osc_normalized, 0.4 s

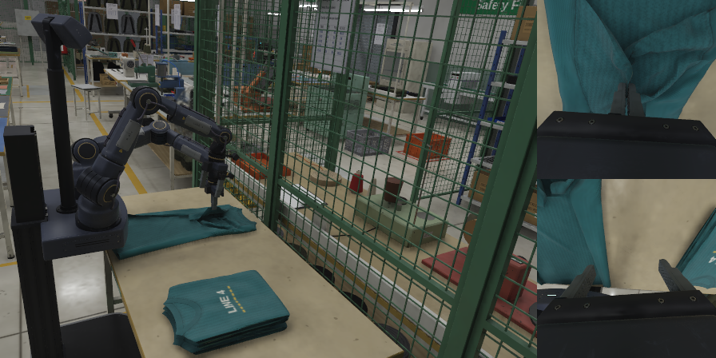R 472 -209 273, -20 -4 -98, 21 -98 0, 99. L 586 16 81, 0 0 -100, 2 -100 0, 3. Base. Camera -93 -1622 904, 47 81 -35, 87 -48 8

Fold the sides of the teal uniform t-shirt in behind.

[0.000, 0.000, 0.000, 0.000, 0.000, 0.000, -0.81, -0.002, -0.105, -0.260, -0.004, -0.003, -0.001, 0.94, 0.000, 0.000, 0.000]
